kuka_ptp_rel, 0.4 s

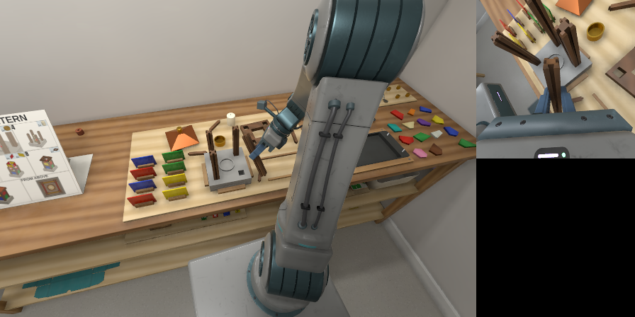R joints 26 18 -2 126 40 56 -105, 419 -56 130, 7 55 -83, 77 -56 -31, 19. Torso joints 527. Camera -4 128 682, 60 -18 -78, -29 -96 0

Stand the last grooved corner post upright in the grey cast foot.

PTP_REL {A1 5.27, A2 1.18, A3 3.16, A4 0.82, A5 6.58, A6 7.01, A7 -18.46}
GRIP(9.2)
